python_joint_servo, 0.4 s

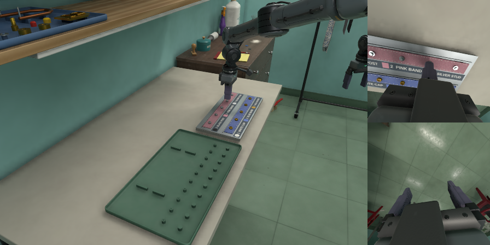R joints 17 1 3 84 -1 -101 -2, 526 -268 75, 0 0 -100, 0 -100 0, 94. L joints 69 21 -92 22 -68 1 143, 606 364 48, -1 0 -100, 77 -63 -1, 0. Torso joints 510. Base. Camera -503 835 627, 83 -19 -52, -23 -97 -1
right.servo_j([0.289, 0.010, 0.052, 1.470, -0.024, -1.760, -0.029])
right.gripper.move(0.094)
left.servo_j([1.197, 0.365, -1.612, 0.391, -1.186, 0.023, 2.492])
left.gripper.move(0.000)
torso.move(0.510)
base.move(0.000, 0.000, 0.000)

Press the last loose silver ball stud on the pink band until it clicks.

right.servo_j([0.289, 0.010, 0.050, 1.468, -0.023, -1.757, -0.028])
left.servo_j([1.205, 0.383, -1.597, 0.425, -1.197, 0.007, 2.501])
